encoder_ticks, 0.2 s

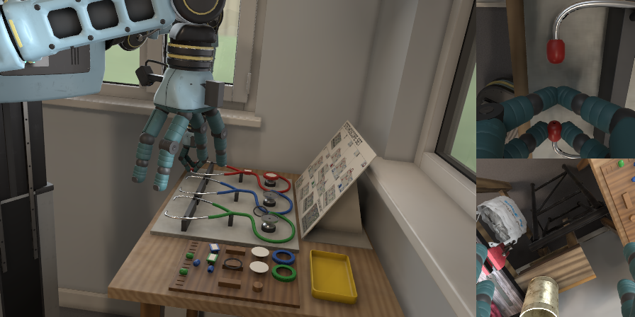R joints 81 17 -67 74 -104 107 144, 535 -68 334, 0 0 -100, 0 100 0, 112, tips 19 -66 131, 19 66 131, -19 66 131, -19 -66 131. L joints -24 109 -76 101 -118 -12 61, 50 574 40, 0 0 -100, 88 47 0, 0, tips 19 6 127, 19 -4 127, -19 -12 130, -19 11 130. Torso joints 845. Base. Camera 869 -474 522, -49 81 -31, 83 54 9
2973,2240,1288,2895,863,3269,3684,112,19,-66,131,19,66,131,-19,66,131,-19,-66,131,1771,3286,1182,3199,710,1907,2740,0,19,6,127,19,-4,127,-19,-12,130,-19,11,130,845,0,0,2048

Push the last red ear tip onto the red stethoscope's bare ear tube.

2973,2239,1288,2895,863,3269,3684,112,19,-66,131,19,66,131,-19,66,131,-19,-66,131,1760,3285,1188,3192,701,1898,2752,0,19,-10,117,19,21,109,-19,22,107,-19,-23,106,845,0,0,2048
